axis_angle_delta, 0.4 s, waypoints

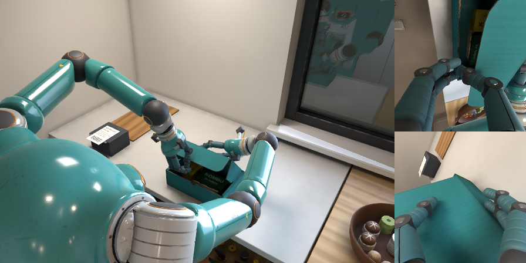R 593 7 106, -2 85 -53, 58 -42 -70, 78, tips 0 -47 146, 12 45 146, -12 49 146. L 430 2 158, 30 -21 -93, 95 -1 31, 0, tips 0 0 143, 12 -7 147, -12 -7 147. Base. Camera -227 -480 847, 69 46 -56, 56 -83 1

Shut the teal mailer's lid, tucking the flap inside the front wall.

right position: -0.3 0.1 -0.2; rotation: -0.50 0.81 0.31 0.6; gripper: 5.7; thumb: 0.0 0.8 -0.1; index: 0.0 -0.7 0.0; middle: 0.0 -0.6 0.0
left position: 2.6 0.1 -3.2; rotation: 0.00 -1.00 0.02 11.1; thumb: 0.0 0.3 0.1; index: 0.0 0.3 -0.1; middle: 0.0 0.3 -0.1
base: 0.0 0.0 0.0
